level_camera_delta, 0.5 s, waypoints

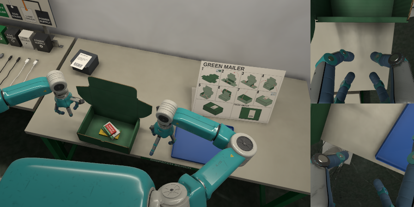R 91 986 500, 0 100 -1, 86 0 -51, 65, tips 0 -39 123, 96 0 108, 0 39 123, -94 0 111. L -351 1010 646, 0 100 0, 50 0 -87, 43, tips 0 28 123, 28 0 123, 0 -29 124, -28 0 123. Base. Camera 1983, 5 82 57, 100 -6 0

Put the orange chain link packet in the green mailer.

R655530530500569500501t500500500i499500501m500500500r497500497 L500500500500500500499t500500500i500500500m500500500r500500500 B500500500
